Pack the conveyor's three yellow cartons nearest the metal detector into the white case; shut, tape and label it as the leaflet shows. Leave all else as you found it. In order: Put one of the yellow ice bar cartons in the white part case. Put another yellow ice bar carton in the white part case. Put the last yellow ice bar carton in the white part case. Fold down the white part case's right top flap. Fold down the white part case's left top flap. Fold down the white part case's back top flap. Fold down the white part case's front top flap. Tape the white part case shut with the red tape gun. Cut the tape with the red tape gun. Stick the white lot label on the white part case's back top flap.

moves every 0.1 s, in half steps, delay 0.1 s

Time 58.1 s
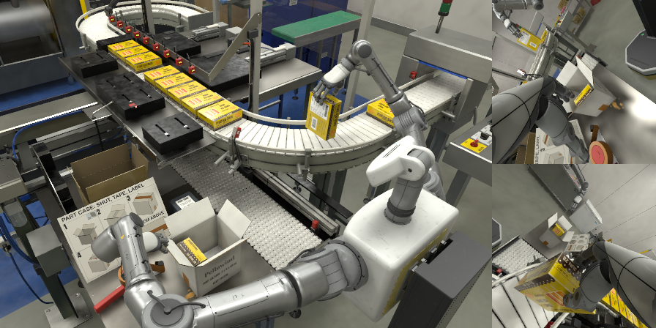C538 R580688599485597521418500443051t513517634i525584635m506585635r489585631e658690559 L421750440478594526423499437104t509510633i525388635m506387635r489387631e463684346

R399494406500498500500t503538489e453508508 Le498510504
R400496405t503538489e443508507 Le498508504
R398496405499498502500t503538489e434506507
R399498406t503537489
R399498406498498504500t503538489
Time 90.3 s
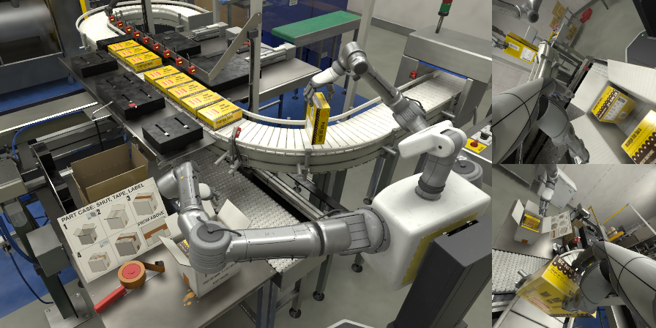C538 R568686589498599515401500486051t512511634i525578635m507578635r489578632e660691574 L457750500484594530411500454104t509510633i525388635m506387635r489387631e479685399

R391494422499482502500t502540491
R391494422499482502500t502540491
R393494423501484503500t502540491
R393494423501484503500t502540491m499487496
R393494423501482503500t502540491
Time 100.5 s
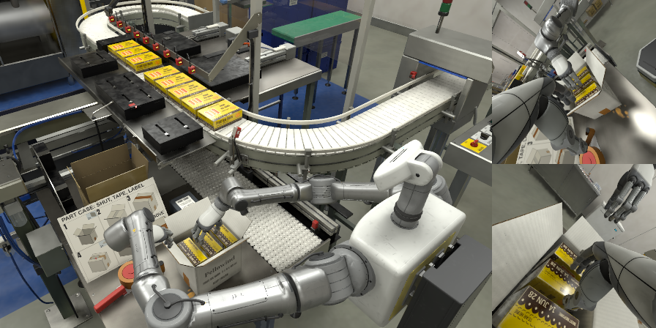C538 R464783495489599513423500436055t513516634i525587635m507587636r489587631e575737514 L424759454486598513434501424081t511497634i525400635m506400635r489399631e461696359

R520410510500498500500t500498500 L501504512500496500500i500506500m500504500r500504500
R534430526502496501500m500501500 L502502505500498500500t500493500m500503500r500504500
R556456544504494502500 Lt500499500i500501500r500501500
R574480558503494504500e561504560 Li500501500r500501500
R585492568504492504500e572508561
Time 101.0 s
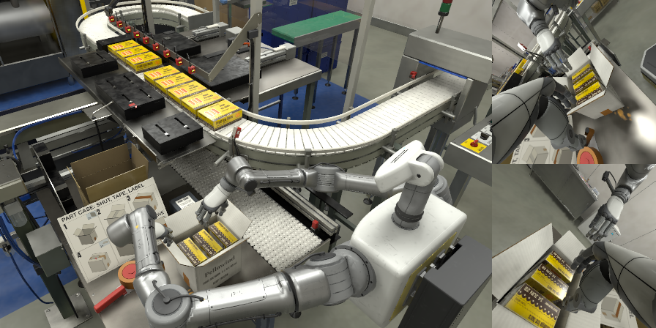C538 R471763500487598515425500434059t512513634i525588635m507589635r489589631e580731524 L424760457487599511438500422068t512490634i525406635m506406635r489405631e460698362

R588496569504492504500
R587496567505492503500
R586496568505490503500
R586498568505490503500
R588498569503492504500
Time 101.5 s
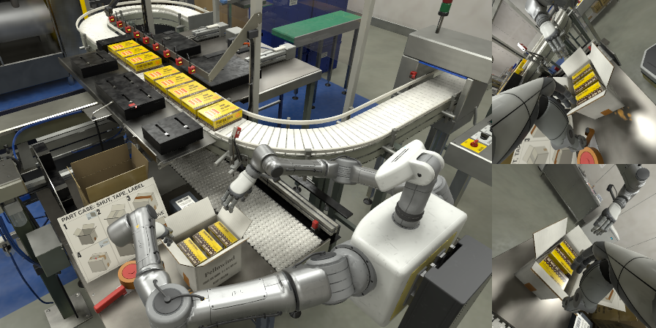C538 R493761518480596518431499428059t512513634i525588635m507588635r489589631e602734540 L424760457487599511438500422069t512492634i525407635m506406635r489406631e460698362

R588498569503492504500 L504498500
R585496568505492503500
R576498559505492503500
R563498548504494502500
R544498533502496501500
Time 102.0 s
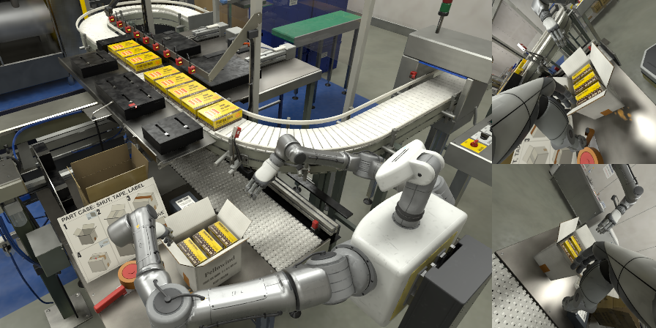C538 R515760536474594521436500423059t512513634i525588635m507588635r489589631e626734548 L424760457487599511438500422069t512492634i525407635m506406635r489406631e460698362

R528500521
R513500509
R506500505
R505498503
hold
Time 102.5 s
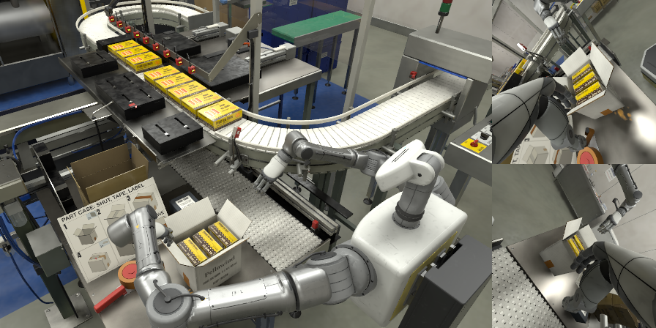C538 R521760541473594521438500422059t512513634i525588635m507588635r489589631e632733550 L424760457487599511438500422069t512492634i525407635m506406635r489406631e460698362

hold
hold
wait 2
R501500498
R500500500
R502500501
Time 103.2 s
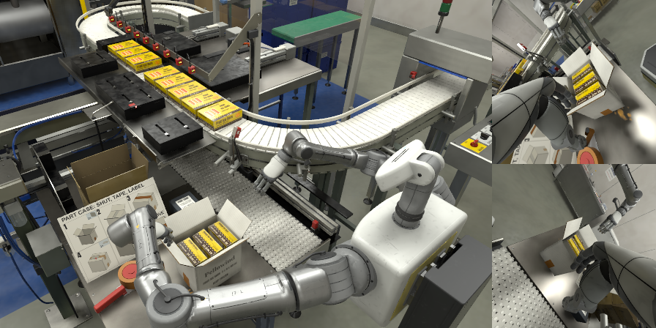C538 R521760541474594521438500422059t512513634i525588635m507588635r489589631e632733550 L424760457487599511438500422069t512492634i525407635m506406635r489406631e460698362

hold
hold
hold
B499505497
B496516490
B493529481
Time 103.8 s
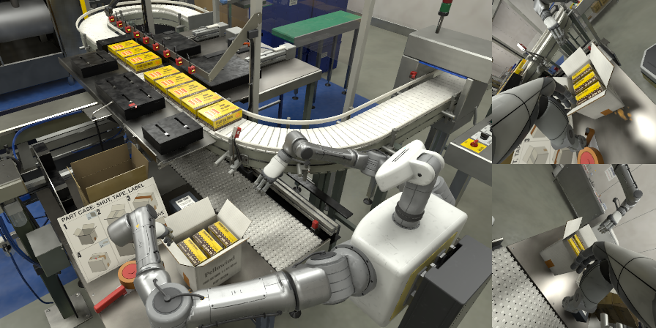C538 R521760541474594521437500422059t512513634i525588635m507588635r489589631e632733549 L424760458487599511437500422069t512492634i525407635m506406635r489406631e460698362

B490541473
B488550467
B487555463
B487555463
B488552465
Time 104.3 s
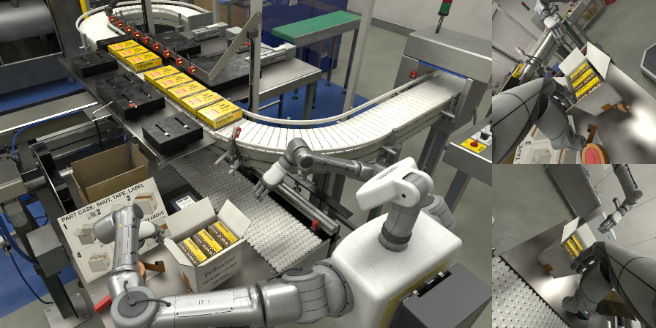C538 R521760530476594524429500430059t512513634i525588635m507588635r489589631e632733528 L415760458488598513429500430069t512492634i525407635m506406635r489406631e442698360

B490545470
B492534477
B494521486
hold
hold
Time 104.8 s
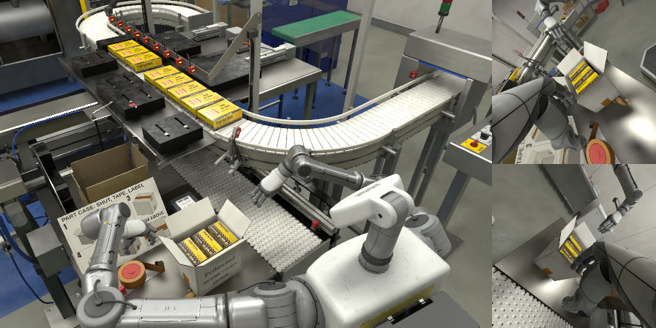C538 R519760522479594526423500436059t512513634i525588635m507588635r489589631e631733508 L408761460490599513423501436069t512492634i525407635m506406635r489406631e424698360

hold
hold
hold
hold
hold
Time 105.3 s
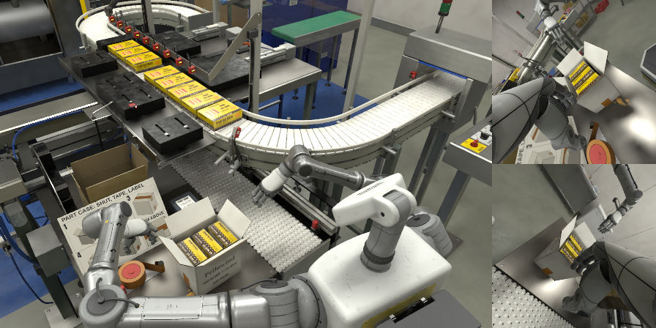C538 R520760523479594526423500436059t512513634i525588635m507588635r489589631e630733508 L408760461489599513423500436069t512492634i525407635m506406635r489406631e424698360

hold
hold
hold
R501508498 L502508496
R501522498 L502524496
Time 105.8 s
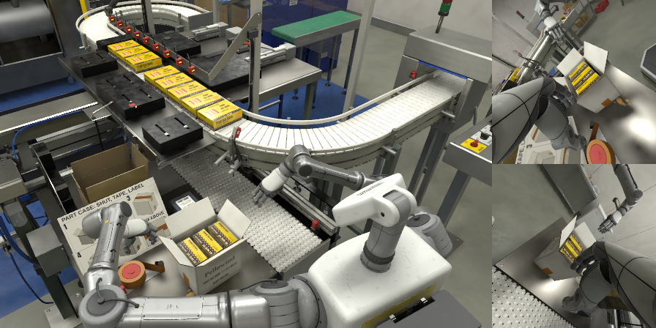C538 R520760523478594526423500436059t512513634i525588635m507588635r489589631e630733508 L408760461489599513423500436069t512492634i525407635m506406635r489406631e424698360

R499546497 L506548501
R495564493 L512564506
R484554483 L525552517
R474532476 L536528527
R464506466 L545504534
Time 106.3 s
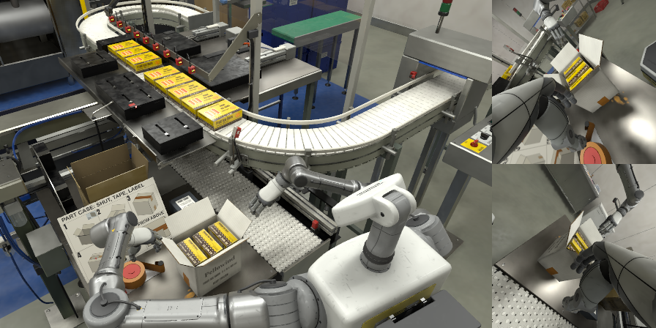C538 R518772521479594526423500436059t512513634i525588635m507588635r489589631e629740505 L410773462490599513423500436069t512492634i525407635m506406635r489406631e424704362

R456492458 L553488538e500500531
R453488456 L557490542
R454500459m500504500 L556502544i500499500m500492501
R453516460i501506500m501507501 L554514543i501498500m501490501
R452526462i502508500 L549524541m501492502
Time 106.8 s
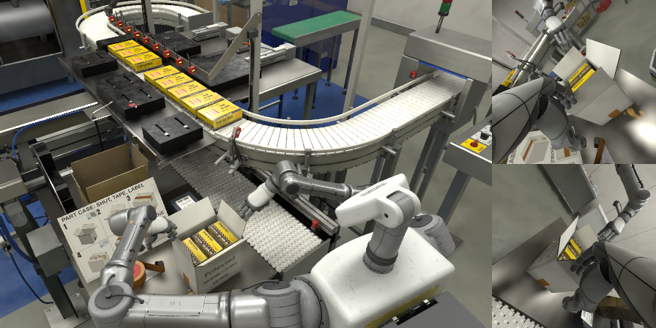C538 R505769510476594526423498437054t512513634i523583635m505583634r489589631e619741504 L425769474490598516423502436069t512492634i524407635m505407634r489406631e424705368

R455538464i503508501m502508502 L542526537m502498501
R461538467i501501500 L541516534m501499501
R465520467 L542518528
R473520469i499498500 L538520522m500498500
R480526474i499500500m500502500 L533528519
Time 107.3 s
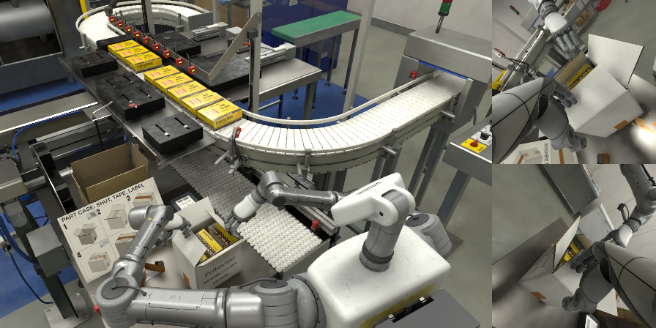C538 R494777502478594526423500436059t512513634i525587635m507589636r489589631e608745501 L435777483490599513423500436068t512492634i525409635m507406636r489406631e426710376

R483534480 L526536515i500496500e507520526
R487538487i501505501m500499500 L519540512i500494500
R492536489i502507501m499498500 L514534512500500500500t500501500i500492500m499501499r500499500
R501522494i502508501 L523520521494500495500t500503500i500489500m499499499r500497500
R508508497i502508500 L533502532487500487500i500491500m500499500
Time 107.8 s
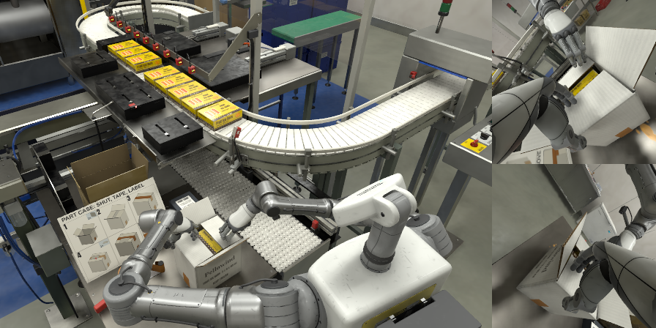C538 R489785498479594526423500436059t512513634i524586635m507590636r489589631e604749497 L441785487490599513423501436071t512493634i525406635m507404635r489405631e427715381

R513502502i501506500 L539494538485500486500i500494500m500499500
R513500502 L541494539486500488500i500499500
R513500500 L541496534491500491500i500503500
R513500500i501500500 L544502533t501493500i500504500
R514500503 L543506531t501492501i500504500
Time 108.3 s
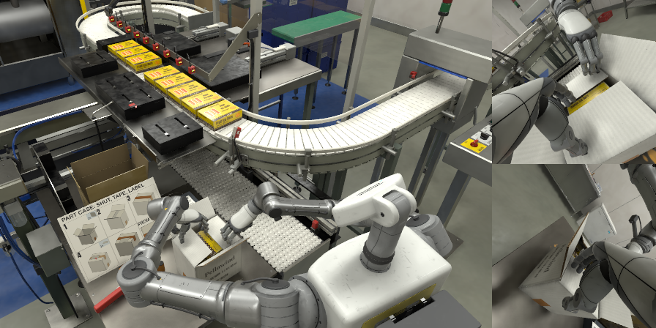C538 R491785497478594526423500436062t512513634i525593635m506589636r489589631e606750497 L450785496501600501423502436083t510501633i525401635m506403635r489403631e432717395

R518494505i501497500 L539506529500500500500t501491501e516506535
R529462513 L525504517t501491501
R543426522i500496500 L511502505
R547412522500502500500 Lt501494500
R546416516496506500500i499498500
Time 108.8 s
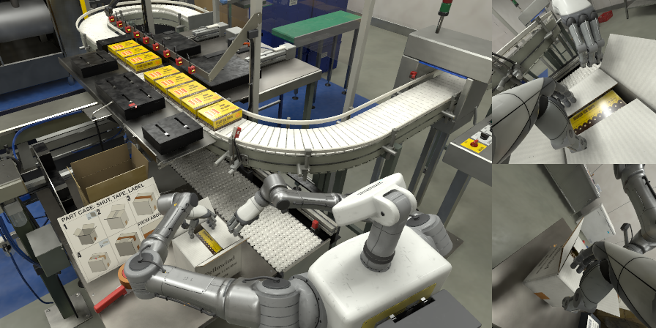C538 R497777500478594526423500436060t512513634i526590635m506589636r489589631e611746500 L457785502501600501423501436074t511494634i525403635m506405635r489403631e434718402

R538436504490516502500 Lm500498501
R532456489485526503500
R527474478480534503500 Lt500498500
R523482472480538503500 Lt500499500m501497501
R522492466478540504500e513548471
